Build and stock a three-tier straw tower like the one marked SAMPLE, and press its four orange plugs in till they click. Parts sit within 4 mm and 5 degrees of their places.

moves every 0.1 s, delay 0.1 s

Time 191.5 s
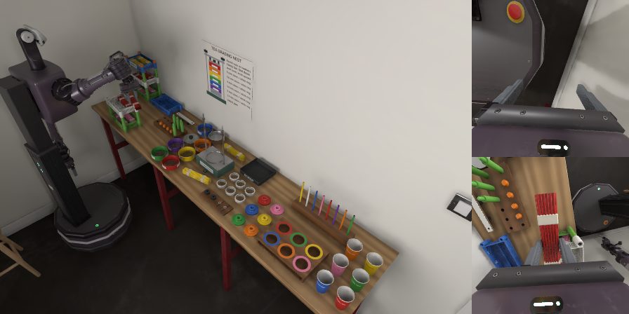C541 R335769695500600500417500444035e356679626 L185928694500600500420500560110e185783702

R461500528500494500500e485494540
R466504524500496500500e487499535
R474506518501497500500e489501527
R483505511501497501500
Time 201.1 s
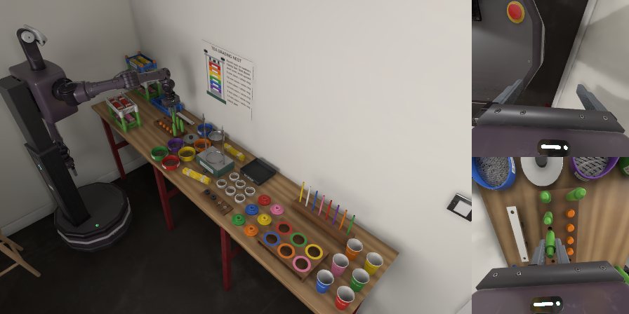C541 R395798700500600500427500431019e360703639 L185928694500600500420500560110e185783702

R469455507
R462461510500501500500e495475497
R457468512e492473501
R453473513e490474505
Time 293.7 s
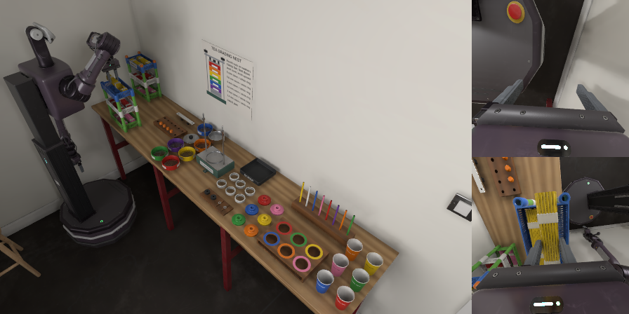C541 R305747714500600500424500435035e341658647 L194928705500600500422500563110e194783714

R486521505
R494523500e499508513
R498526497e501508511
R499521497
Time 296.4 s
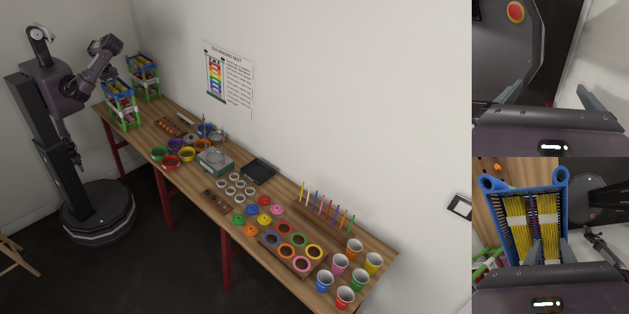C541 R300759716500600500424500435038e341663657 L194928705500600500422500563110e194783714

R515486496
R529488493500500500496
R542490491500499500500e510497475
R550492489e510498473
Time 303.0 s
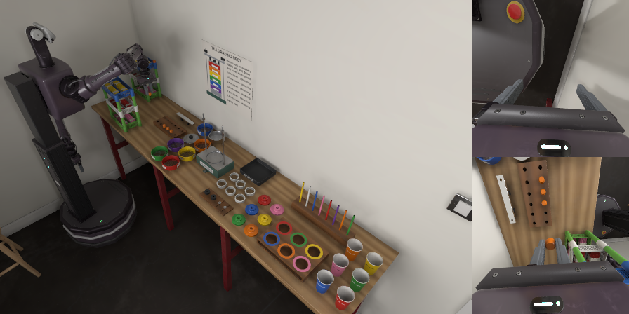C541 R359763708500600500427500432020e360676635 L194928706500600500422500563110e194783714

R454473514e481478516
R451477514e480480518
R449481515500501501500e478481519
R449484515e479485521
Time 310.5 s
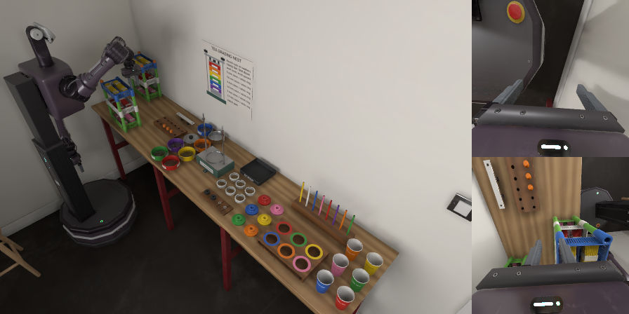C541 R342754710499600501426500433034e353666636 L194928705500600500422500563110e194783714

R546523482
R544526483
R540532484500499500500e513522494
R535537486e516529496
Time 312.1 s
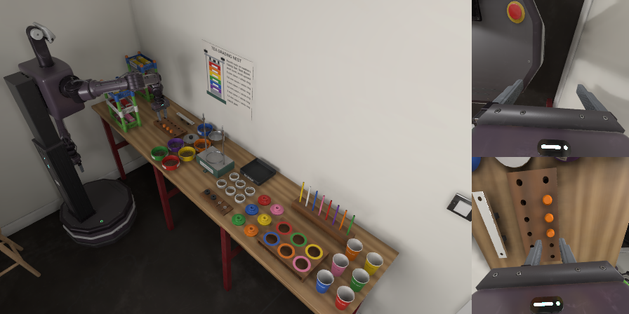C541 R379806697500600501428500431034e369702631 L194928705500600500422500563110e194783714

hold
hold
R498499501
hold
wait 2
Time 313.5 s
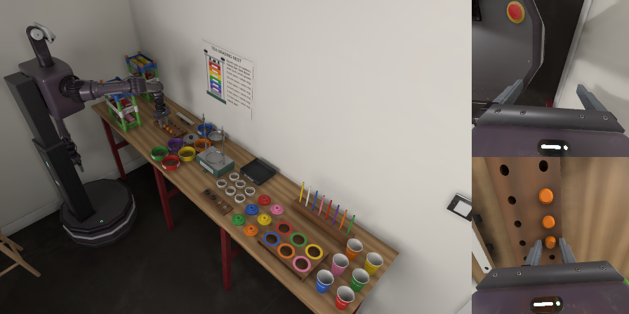C541 R378821697500600500428500431034e369710635 L194928705500600500422500563110e194783714

hold
R499499499499500500466
hold
hold
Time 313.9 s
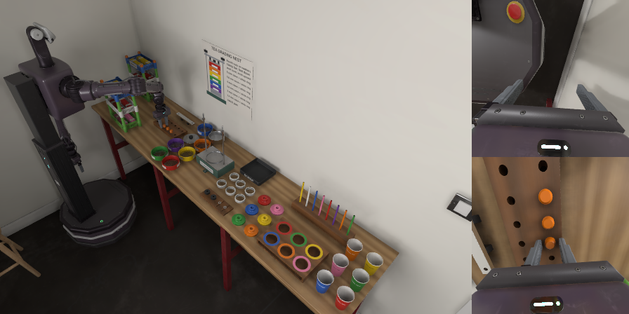C541 R378821697500600500428500431034e369711635 L194928705500600500422500563110e194783714

hold
hold
hold
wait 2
R499491500
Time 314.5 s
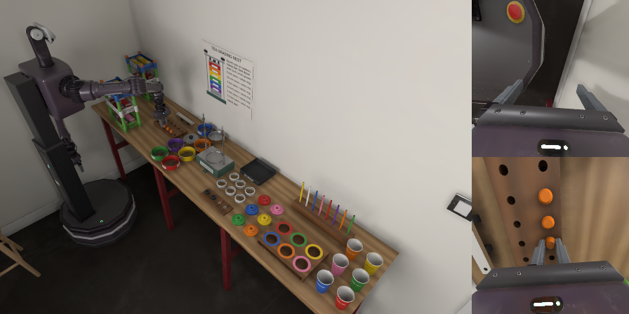C541 R378821697500600500428500431020e369711635 L194928705500600500422500563110e194783714

R499480500
R499466500
R497455500
R493449503
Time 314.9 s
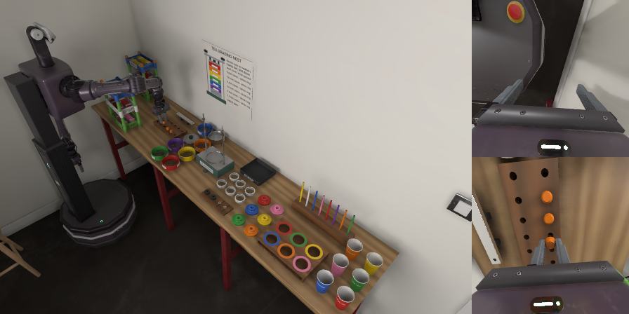C541 R378811698500600500428500431020e369708633 L194928705500600500422500563110e194783714

R489448506500501500500e497476498
R483450510
R477452514e494474508
R473455517e492472514
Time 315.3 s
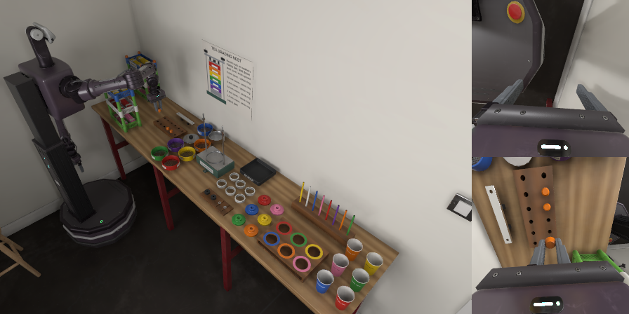C541 R372789701500600500427500432020e368698630 L194928705500600500422500563110e194783714

R470458519e489469518
R467462521500501500500e485467521
R464465523e483470523
R462469524500501500500e481473525
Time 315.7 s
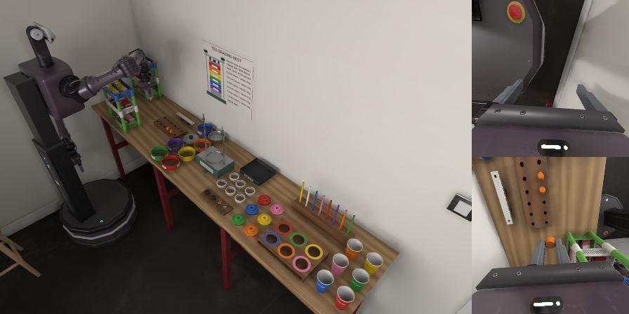C541 R359771710500600500426500432020e363684637 L194928705500600500422500563110e194783714

R461471525e479474526
R460473526500501501500e477476527
R459475527e475479527
R459478527501501500500e475484528
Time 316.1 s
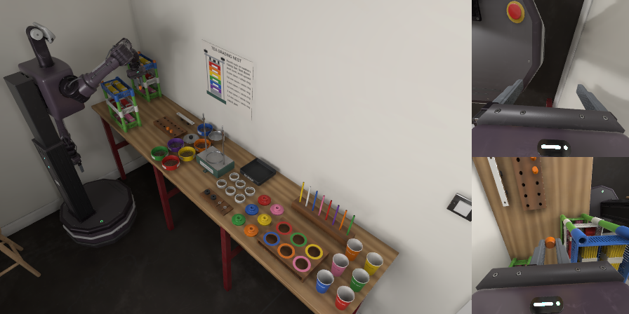C541 R342759721500600500425500433020e354673647 L194928705500600500422500563110e194783714

R458480527e473486528
R457481528500501500500e469486528
R457483528e468490529
R457485528500501500500e469495529
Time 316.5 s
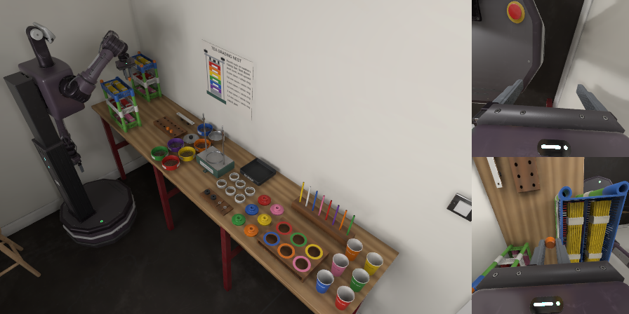C541 R323750733500600500424500435020e341665659 L194928705500600500422500563110e194783714

R457487527e468498528
R461490525501501501500e465496523
R466492522e467497519
R475495516e475500515
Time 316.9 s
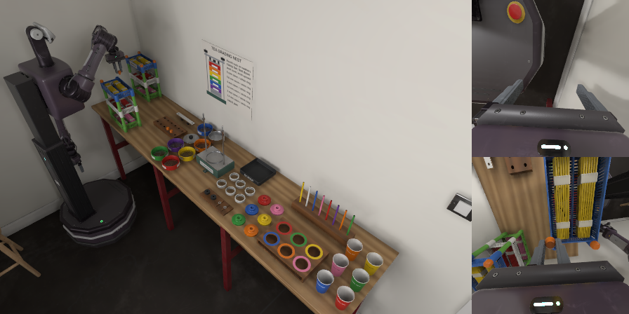C541 R305745745500600500424500436020e326663671 L194928706500600500422500563110e194783714

R483498510e483503512
R492503504500501500500
R497505500
R500504499
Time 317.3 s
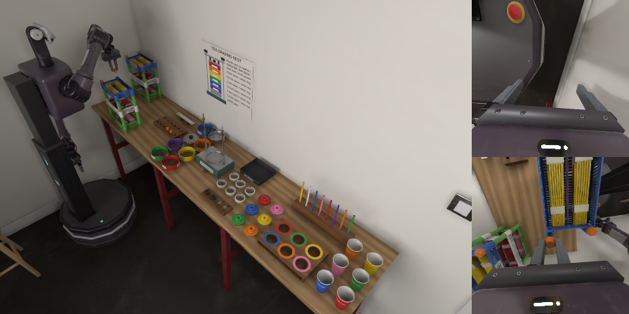C541 R298746750500600500423500436020e318664675 L194928705500600500422500563110e194783715

hold
R500499498
hold
hold
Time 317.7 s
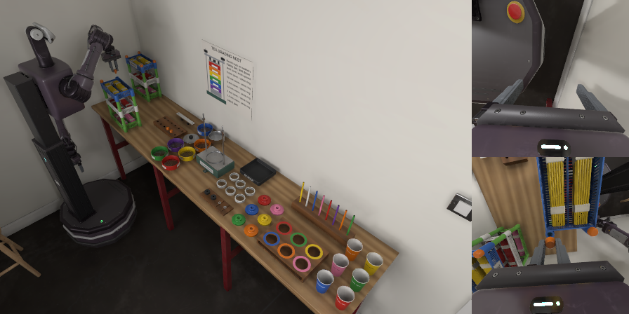C541 R298746750500600500423500436020e318664676 L194928706500600500422500563110e194783715

hold
R501500498
R502500497
hold
R500499498
hold
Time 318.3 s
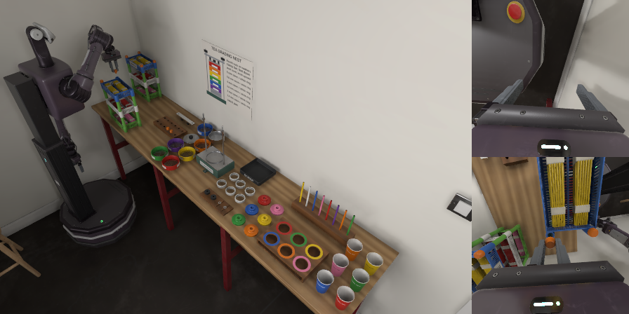C541 R298746749500600500423500436020e319664675 L194928705500600500422500563110e194783714

hold
hold
hold
hold
R500506499
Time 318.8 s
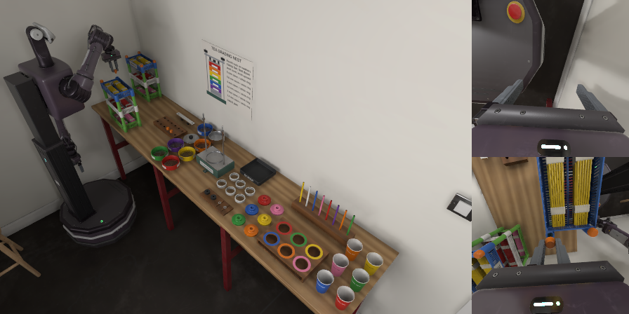C541 R298746749500600500423500436020e319664676 L194928705500600500422500563110e194783714

R499513500
R499515500
R499512500
R500509499501500500500
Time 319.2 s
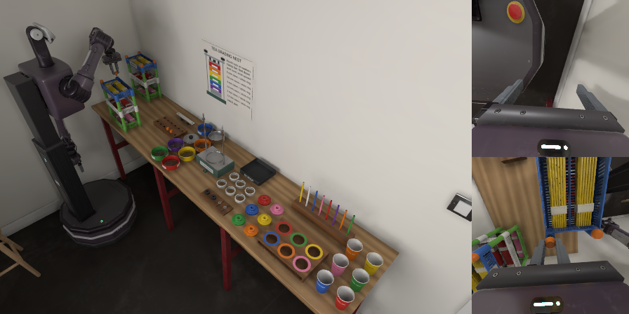C541 R298751750500600500423500436020e320666677 L194928705500600500422500563110e194783715

R500508498
R500508498
R500508499
R500508499
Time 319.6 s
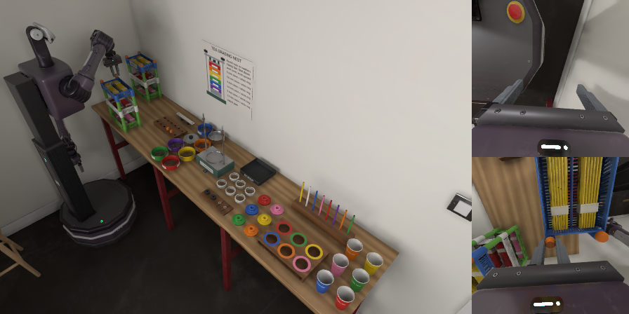C541 R298755750500600500423500436020e321668678 L194928705500600500422500563110e194783715

R500508498
R500509498
R500511498
R500511498
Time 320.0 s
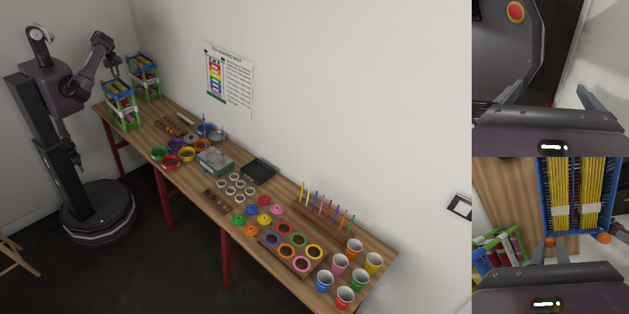C541 R298757750500600501423501436020e322669679 L194928705500600500422500563110e194783714

R500511498
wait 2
R500507498
R500503498
R500500498
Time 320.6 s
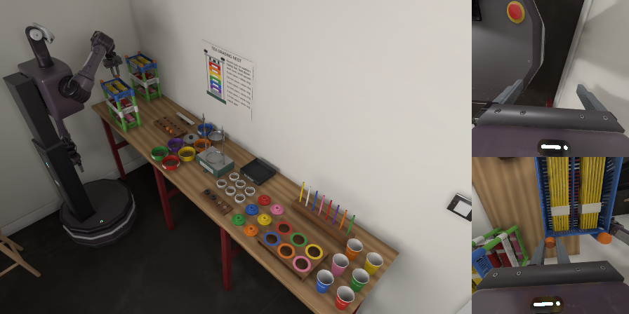C541 R298757750500600501423501436020e322670679 L194928705500600500422500563110e194783714

R500498498500500500510
hold
hold
hold
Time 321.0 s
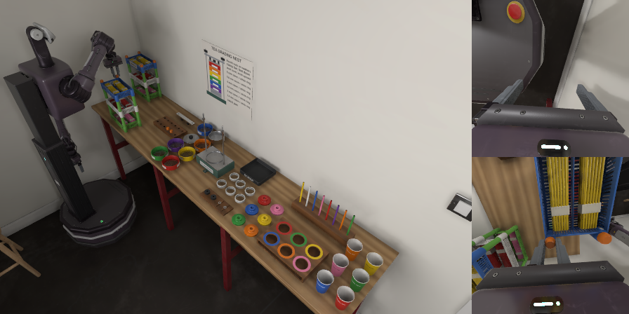C541 R298757750500600501423500436022e322669679 L194928706500600500422500563110e194783715

hold
hold
R500498498
R500492498
R502485497
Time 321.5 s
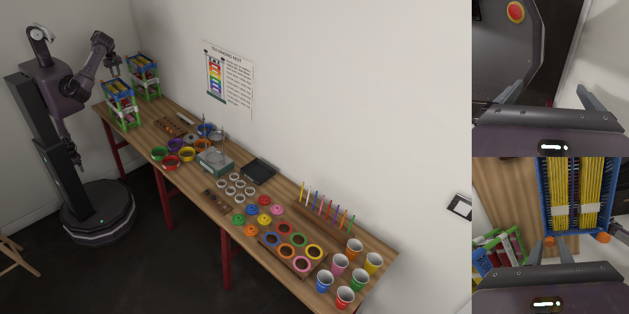C541 R298756750500600500423500436030e322669678 L194928706500600500422500563110e194783715

R511483490500499500500
R522485482e512488483
R534491474e522488476
R542496469500499500504
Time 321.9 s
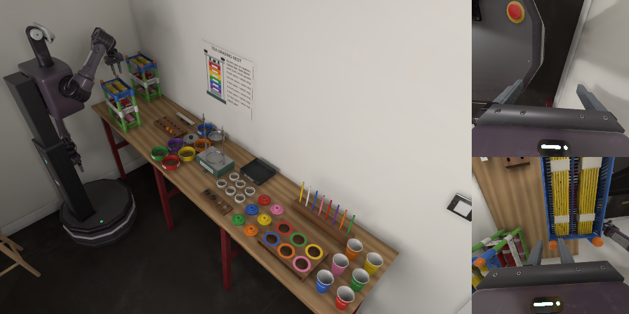C541 R304749746500600500424500436030e324665674 L194928706500600500422500563110e194783714

R544501467
R543503468500499500500
R542506468e523499471
R542508468500499500500
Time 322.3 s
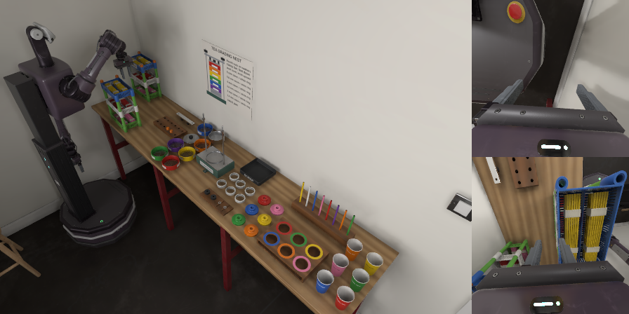C541 R324750732500600501424500435034e338663660 L194928705500600500422500563110e194783714

R542510468
R543511468499499500500
R542514469
R541516470500499499500e520513475
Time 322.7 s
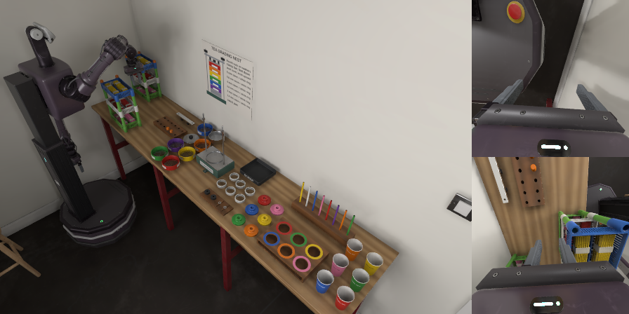C541 R343755719499600500425500433034e348664647 L194928705500600500422500563110e194783714

R540519470e519516475
R539521470500499500500e519520477
R538523471e518522479
R537526473500499500500e516521481
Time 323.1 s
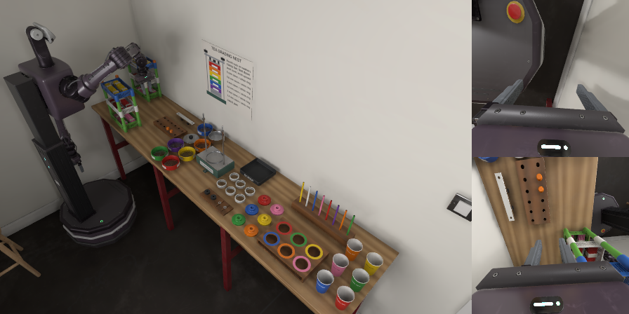C541 R361764707499600501426500432034e356671635 L194928706500600500422500563110e194783714

R535530474500499499500e515525483
R532533476500499499500e515530485
R529537478e514532488
R526540481e512532491
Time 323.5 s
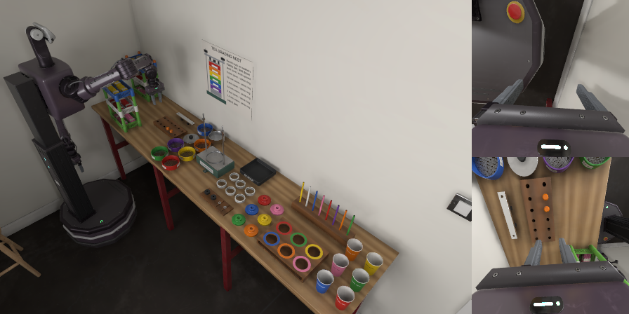C541 R376778696500600501427500431034e363682627 L194928705500600500422500563110e194783714

R520543484e510533495
R515543488e508531499
R509538493500499499500e505524504
R504531497e504521504 Le501500500
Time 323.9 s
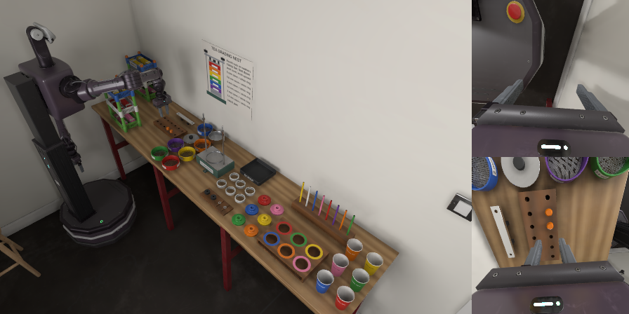C541 R385797690500600500427500431034e368696624 L194928705500600500422500563110e194783714

R501520499e503517502
R499512499e501507504
R499505499e500502503
hold
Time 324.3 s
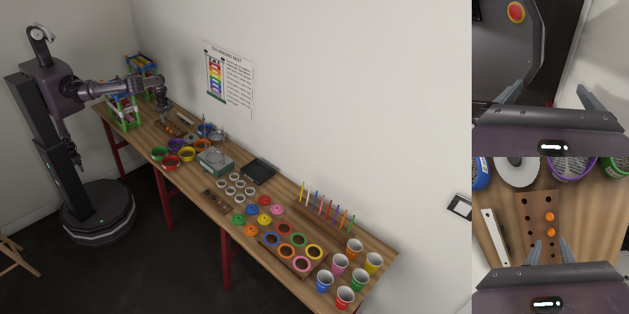C541 R386806690500600500428500431034e369703625 L194928705500600500422500563110e194783714

hold
hold
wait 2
R498499501
hold
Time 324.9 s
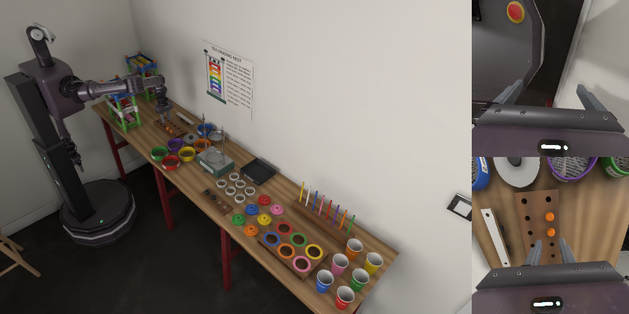C541 R386805690500600500428501431034e369703625 L194928705500600500422500563110e194783714

hold
hold
R499510499500501500500
R498521498
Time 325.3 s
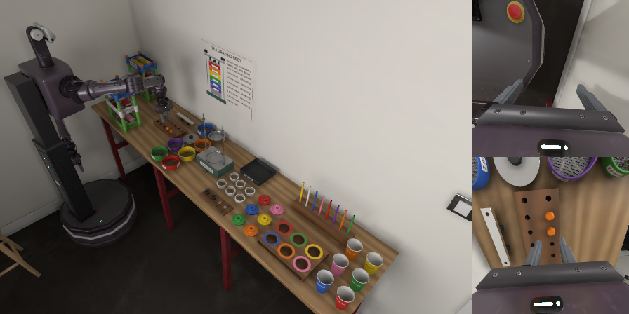C541 R385806690500600501428501431034e369703625 L194928705500600500422500563110e194783714

R499529499
R499531500500500500500
R499525499e501516507
R499515499e500514503
